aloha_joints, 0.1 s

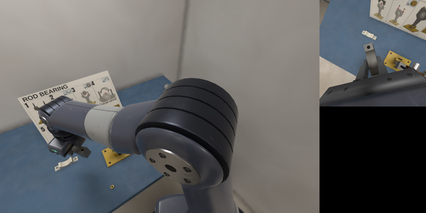R joints -66 27 79 5 55 -14, 263 485 219, 7 31 -95, 98 -21 0, 26. Torso joints 515. Base. Head 2 45. Camera 21 159 692, 70 3 -71, 4 -100 0
[-1.146, 0.477, 1.387, 0.079, 0.956, -0.251, 0.24, 0.515, 0.000, 0.000, 0.000, 0.041, 0.790]

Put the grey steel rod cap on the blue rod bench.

[-1.205, 0.507, 1.425, -0.022, 0.868, 0.006, 0.00, 0.515, 0.000, 0.000, 0.000, 0.042, 0.790]
